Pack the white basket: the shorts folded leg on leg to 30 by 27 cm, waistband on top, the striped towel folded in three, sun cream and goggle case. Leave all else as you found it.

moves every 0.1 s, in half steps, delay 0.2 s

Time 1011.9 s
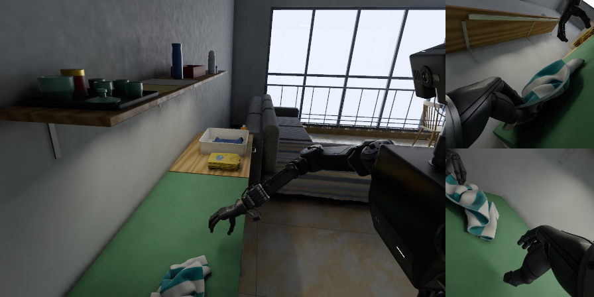C521 R502663446474597497404474490057t513504604i518574606m503574605r490575602l477576591e598600484 L470676372458569559540572443004t512473606i518456606m503456607r490459603l477460592e549622299

Lt508453469i497528484m501517491
hold
hold
L503488498497500500500m501516490
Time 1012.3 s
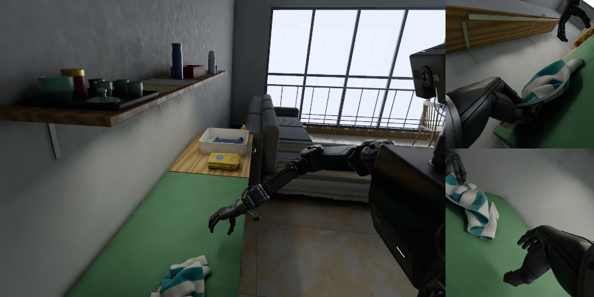C521 R502663446474597497404474490057t513504604i518574606m503574605r490575602l477576591e598600484 L470676372458569559540572443000t512470605i517458605m504458607r490462603l477460592e549622299

L505476496495498497500
L507454492489496493500
L511436491486494488500
L515422490483492488500t508454469
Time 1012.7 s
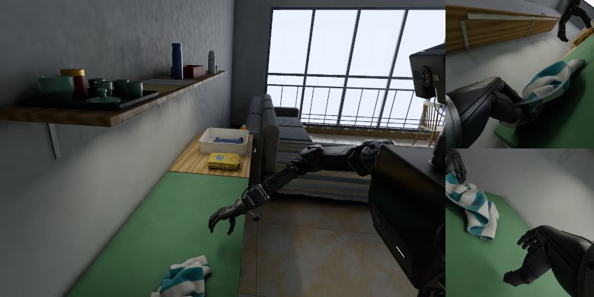C521 R502663446474597497404474490057t513504604i518574606m503574605r490575602l477576591e598600484 L470674372459571557541571442000t512470605i518458605m503458607r490462603l477460592e549622297

L518416491482490486500
L521416491483488485500
L522416493484486487500
L525416493484484487500
